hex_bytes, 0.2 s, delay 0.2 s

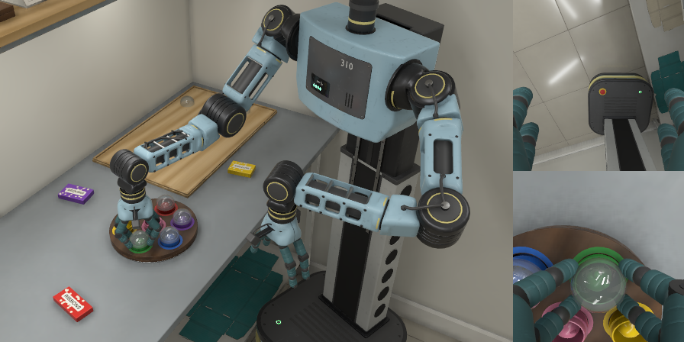R -278 1003 1070, 0 100 0, -98 0 -22, 34, tips 19 -25 130, 19 25 131, -19 24 130, -19 -23 130. L 67 917 908, 0 100 0, -64 0 77, 112, tips 19 66 131, 19 -66 131, -19 -66 131, -19 66 131. Base. Camera 1051, 1 59 80, 100 -2 0

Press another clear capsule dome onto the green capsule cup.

8007FB7FA800800800D517FF7D881280083E81680084781A8007C281A7F77FF7FC800800800000800800800800800800800800800800800800800800800
